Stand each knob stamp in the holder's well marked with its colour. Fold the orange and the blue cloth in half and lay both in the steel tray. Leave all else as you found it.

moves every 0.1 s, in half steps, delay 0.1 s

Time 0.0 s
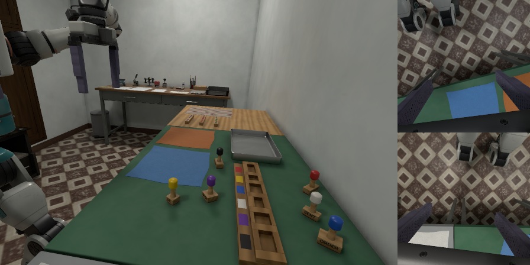C519 R399519328500600500527500596128e363464263 L426522403500600500526500597128e407468475

hold
B500500503
B500500510
B500500519
B500500529
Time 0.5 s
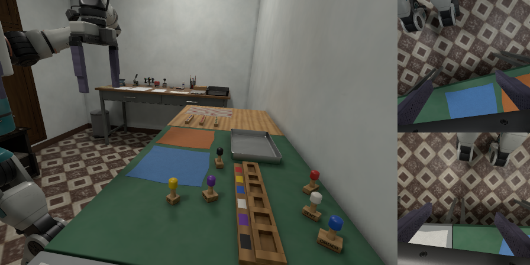C519 R400519330500600500525500597128e365464264 L426522405500600500524500597128e405468476

R501500502 B500500539
L500500503 B500500548
B500500555
B500500562
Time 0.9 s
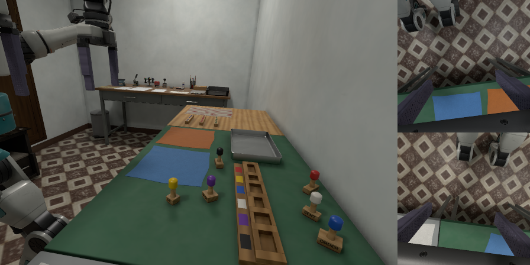C519 R405519341500600500512500599128e377464270 L422522419500600500512500599128e394468485

B500500568
B500500573
B500500576
R500500503 L498500501 B500500579
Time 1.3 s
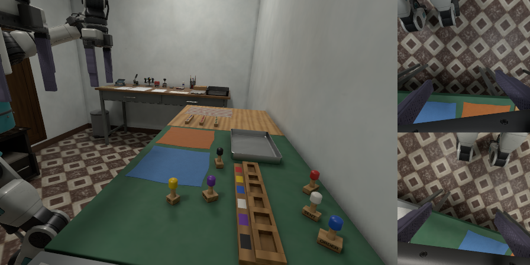C519 R411519360500600500491500600128e398464284 L411522440500600500491500600128e370468498

B500500580
B500500580
B500500578
B500500576
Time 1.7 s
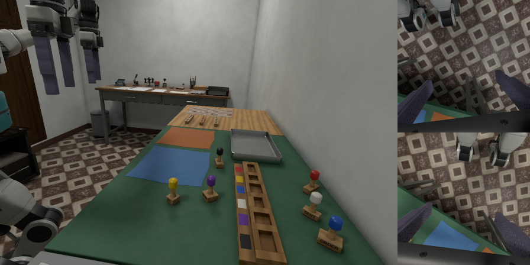C519 R412519385500600500464500593128e422464312 L390522462500600500464500593128e332468508

B500500572
B500500567
B500500561
R500500497 L502500499 B500500554
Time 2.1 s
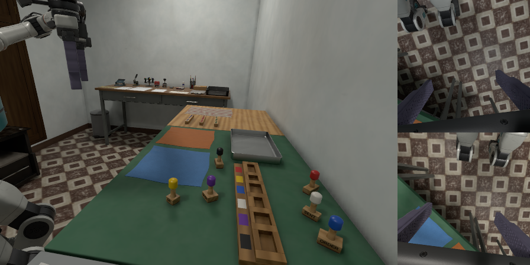C519 R409519404500600500446500584128e434464335 L371522475500600500446500584128e305468508

B500500546
B500500538
B500500529
B500500519
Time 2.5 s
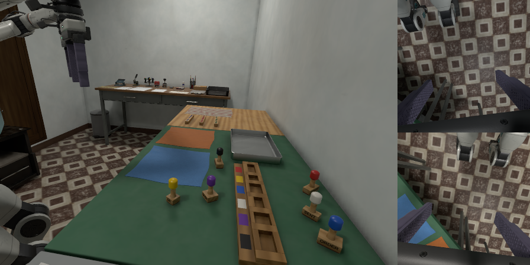C519 R405519415500600500436500577128e438464348 L359522480500600500436500577128e290468505

R502500499 L502500499 B500500509
B503500498
B511500485
B521499472
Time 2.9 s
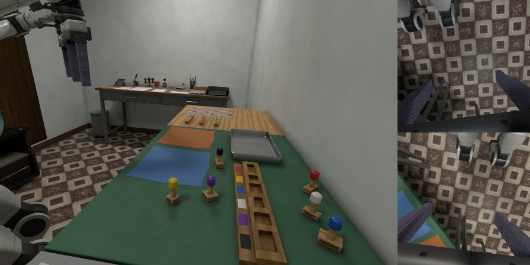C519 R406519415500600500436500577128e440464349 L361521481500600500436500577128e291468506

R503502500 L506502501 B531499460
B540498449
R502500499 B547498440
L503500500 B552497433
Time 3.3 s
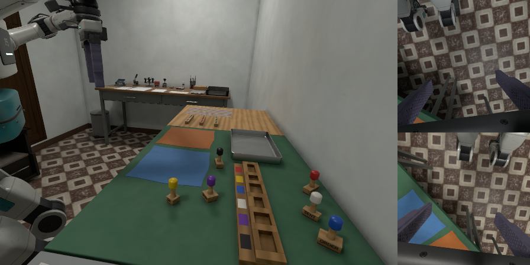C519 R421519412500600500446500584128e445464344 L385522483500600500446500584128e313468515

B555496428
L502500499 B557496425
B558496425
B556496427
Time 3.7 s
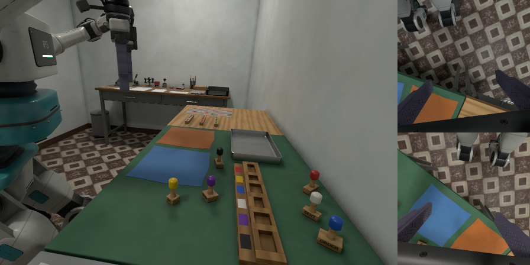C519 R450519401500600500469500595128e456464327 L432522479500600500469500595128e376468528

B553496431
B547497438
R499500498 B541498447
B533499457
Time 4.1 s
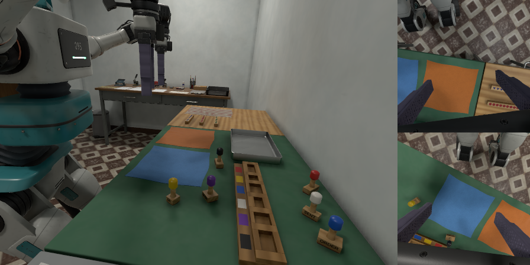C519 R470519388500600500488500599128e462464314 L467522468500600500487500599128e421468526

B524499469
R498498501 L497498502 B513500481
hold
R498498504
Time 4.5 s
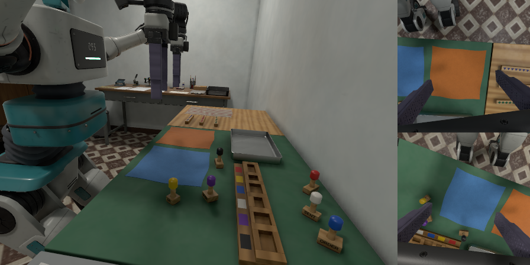C519 R475519383500600500494500600128e463464310 L478522463500600500494500600128e436468524

hold
hold
hold
hold
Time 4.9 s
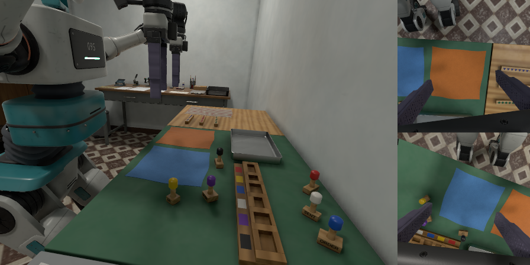C519 R475519383500600500494500600128e463464310 L477522463500600500494500600128e435468524

R504506495500510500460 L501504502500508500460
R512514489500522503460 L505512504500518497460
R522526479501538504460 L512522506499534496460
R531534472501554504460 L514532509499550496500
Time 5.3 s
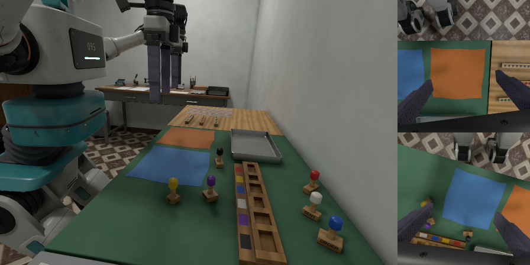C519 R477521382499600500505500600114e462465309 L478523464501600500503500600128e435469525

R537542465502566506460 L516540511498560494460
R540546463502572506460e489518471 L518542511497566492460
R541546462502574506460 L518542511497570492460
R541544462504574505476 L517542510497570492460e488524514
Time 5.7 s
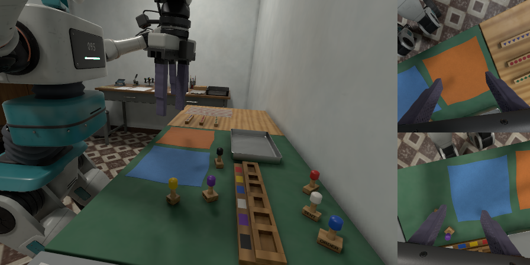C519 R485530374495600503553500585059e461469303 L482532466505600496548501588088e434475528

R540546463505572504500 L519542508495568494460
R543546463505572504500 L520542510495568494475
R544546465504574502500 L518544511494570495500
R544548462506574501500e483518473 L517546512495570496500
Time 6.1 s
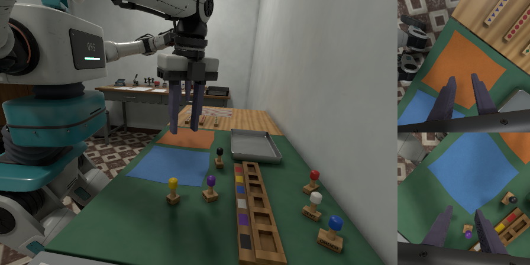C519 R494540366495599510590500543046e458475297 L486541468506599490585500552032e432481531

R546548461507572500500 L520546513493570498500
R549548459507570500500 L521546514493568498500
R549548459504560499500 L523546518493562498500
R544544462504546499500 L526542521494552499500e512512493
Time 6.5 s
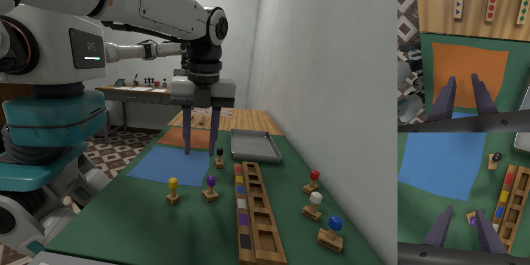C519 R504551357501599516600500491046e454480291 L490551471500598483600500504032e432488531

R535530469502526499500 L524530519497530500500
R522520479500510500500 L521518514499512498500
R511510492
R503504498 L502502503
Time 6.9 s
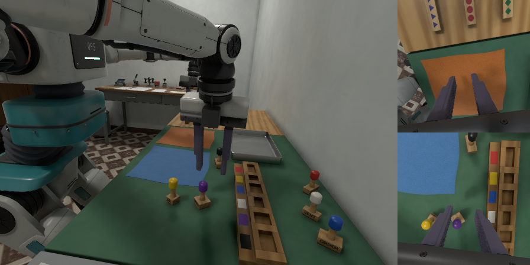C519 R511557351504599517597501474046e454484289 L495558475497598480599500484032e435490530

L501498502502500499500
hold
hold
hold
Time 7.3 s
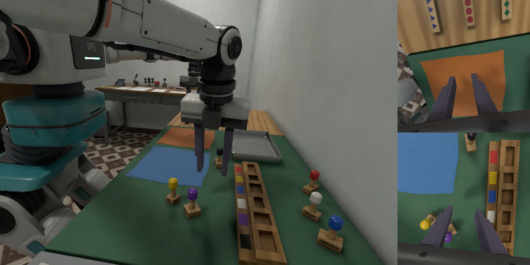C519 R511558351504599517597500474046e454484289 L495557475497598481599500484032e435490530

hold
R499490498500504500500
R495480494500508500500
R486480481500522500500
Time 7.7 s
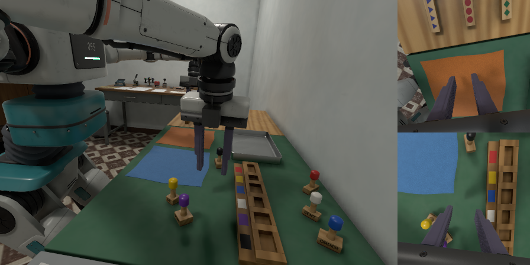C519 R511556351504599516596500472046e453483289 L495557475497598481599500484032e435490530

R476486468500538500500
R465494453500554500500
R458500447500562500500e441502457
R457508445500554500500e436504458
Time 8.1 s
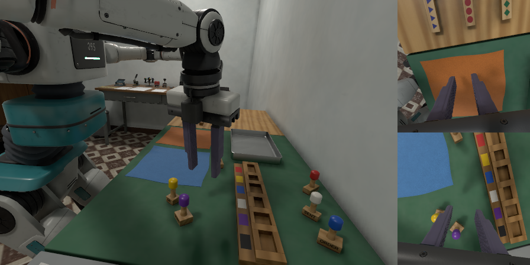C519 R505554343510599514582500443046e446483283 L495557475497598481599500484032e435490530

R460516450500538500500e445516466
R470518463500520500500e460520477
R480514477e476508488
R492508489e489500496
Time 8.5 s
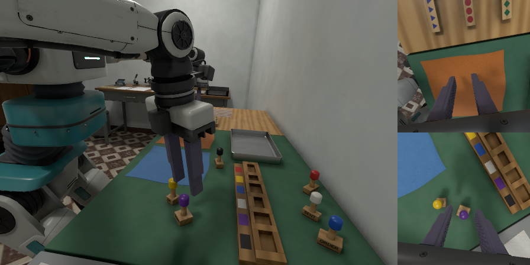C519 R497557333513598512566500425046e432486275 L495557475497598481599500484032e435490530

R498502497498500501500e500500500 L500502500
R500500500e503502500
hold
hold
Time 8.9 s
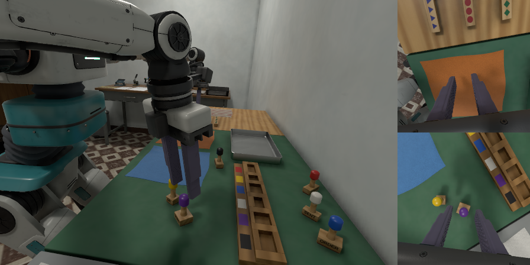C519 R497557333513599511566500425046e432486275 L495557475497598481599500484032e435490530

R502514499
R500528497
R499538498
R499540498500500500460
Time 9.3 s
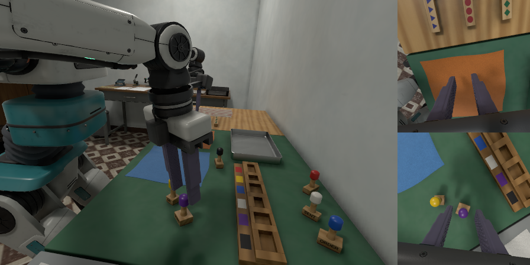C519 R497562332513599511566500425046e433487275 L495557475497598481599500484032e435490530

R500526500500500500460
R501510502502500499460
hold
R499500498500500500500
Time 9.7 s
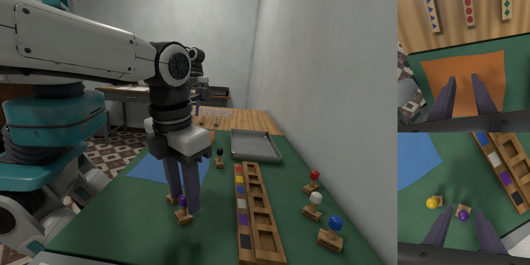C519 R497566332513598512566500425046e433488275 L495557475497598481599500484032e435490530

hold
hold
R500500500500500500466
hold
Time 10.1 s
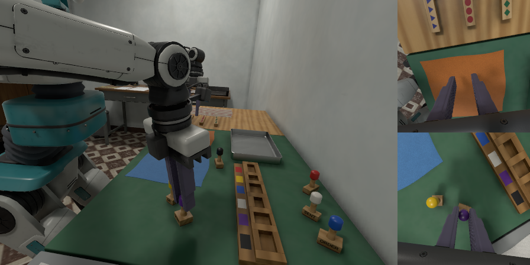C519 R497566332513598512566500425019e433488275 L495557475497598481599500484032e435490530

hold
R500486500
R503470500500502500500
R516450501500508500500
R534442499500516500500
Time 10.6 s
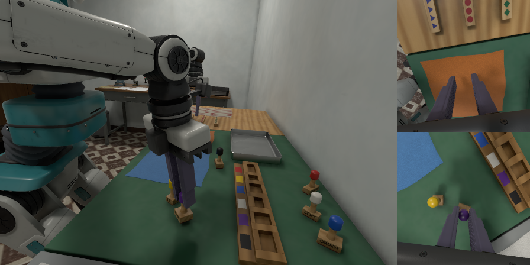C519 R497562332513598511565500424019e433487275 L495557475497598481599500484032e435490530

R565452497500528500500e542470526
R592468494500542500500
R608484494500550500500
R608498494499550498500
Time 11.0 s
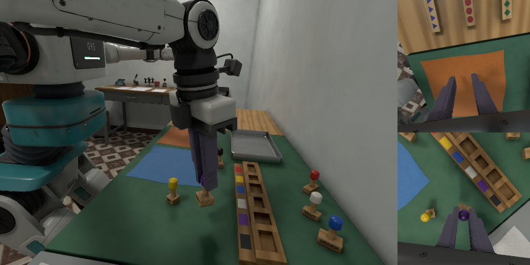C519 R513552331515599508545501411019e445482283 L495557475497598481599500484032e435490530

R602508494499548498500
R592516494499542498500
R564526495499530498500
R535532497498516497500
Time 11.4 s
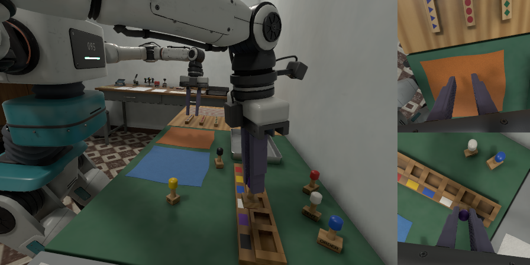C519 R534554330516599503513501401019e458482294 L495557475497598481599500484032e435490530

R515526496
R504514499
R500504500502500499500
hold
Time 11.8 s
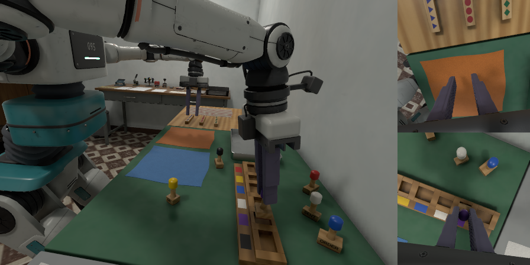C519 R537559330517599501508500400019e459483295 L495557475497598481599500484032e435490530

hold
R500500500
hold
R500506497
R502514496500502500500
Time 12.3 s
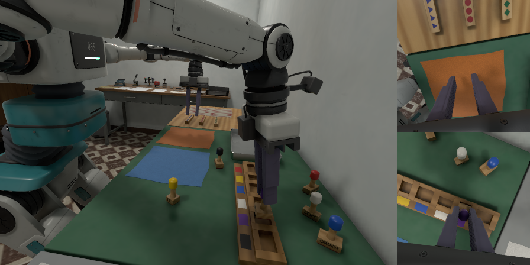C519 R537559330518598502508500400019e458483295 L495557475497598481599500484032e435490530

R502520496
R499520498500500500519
R500514500
hold
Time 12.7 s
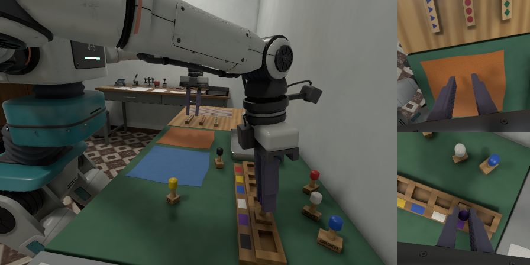C519 R537563329517598502508500400019e459485295 L495557475497598481599500484032e435490530

hold
hold
hold
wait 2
R500490500e498488501
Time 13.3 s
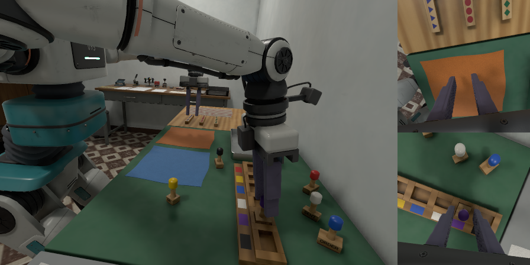C519 R537563329517598502508500400038e459485295 L495557475497598481599500484032e435490530

R503478500
R514464505499504498500
R527460510499508496508
R553466518500512490500
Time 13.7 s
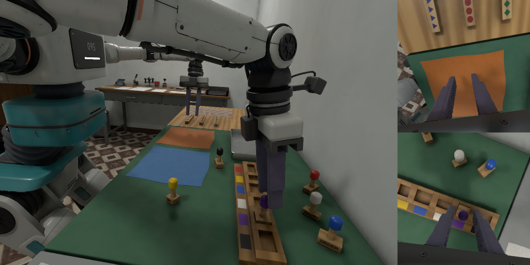C519 R539557330518598501506500400038e459483296 L495557475497598481599500484032e435490530

R576480521501518484500
R586494526500520483500
R586502526498520484500
R577510523499516486500
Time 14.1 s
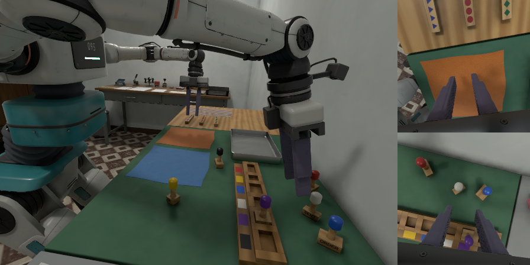C519 R555554335528596498493500400046e466482305 L495557475497598481599500484032e435490530

R563516518499510488500
R544516512
R527512510
R514506505
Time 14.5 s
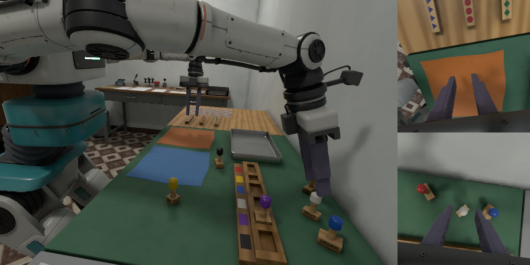C519 R567557338534594495487500401046e473487319 L495557475497598481599500484032e435490530

hold
hold
hold
R499514496
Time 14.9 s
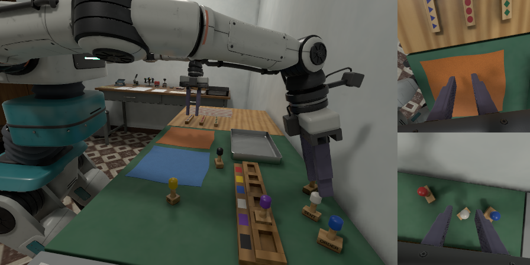C519 R568557339534594495487500401046e473487320 L495557475497598481599500484032e435490530

R500528493
R501540494
R502538499500500500460
R500528500500500500460
